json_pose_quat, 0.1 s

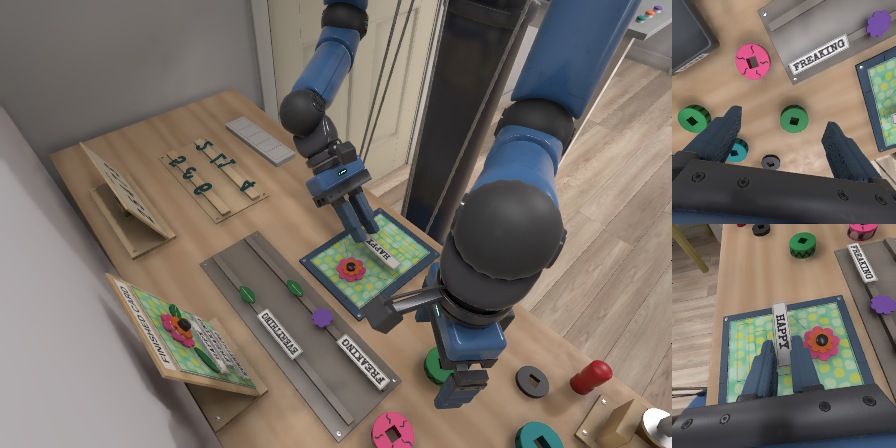R 350 93 58, 8 74 -67, 99 -10 0, 20. L 481 310 119, 1 0 -100, -69 -73 -1, 94. Camera 709 342 556, -50 -44 -74, -68 73 3
{"right": {"position": [0.350, 0.093, 0.058], "rotation": [0.272, -0.678, -0.613, -0.303], "gripper": 0.020}, "left": {"position": [0.481, 0.310, 0.119], "rotation": [0.001, -0.929, 0.369, -0.003], "gripper": 0.094}}

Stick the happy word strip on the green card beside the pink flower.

{"right": {"position": [0.341, 0.089, 0.048], "rotation": [0.273, -0.678, -0.613, -0.302], "gripper": 0.016}}
